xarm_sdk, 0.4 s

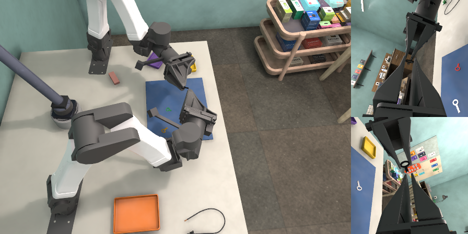R 417 7 151, 22 97 4, 22 -9 97, 8. L 393 31 155, 60 -80 -3, -22 -13 -97, 15. Camera 389 -497 821, -1 53 -85, 100 3 0
right.set_servo_cartesian([416.7, 6.6, 151.1, 87.7, -13.7, 167.8])
right.set_gripper_position(89)
left.set_servo_cartesian([393.3, 31.3, 154.7, -91.8, -14.6, -142.4])
left.set_gripper_position(169)

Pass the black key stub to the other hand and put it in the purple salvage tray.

right.set_servo_cartesian([442.5, -44.1, 148.3, 87.2, -14.0, 162.9])
right.set_gripper_position(285)
left.set_servo_cartesian([391.2, 53.7, 149.7, -102.6, -10.6, -132.8])
left.set_gripper_position(151)
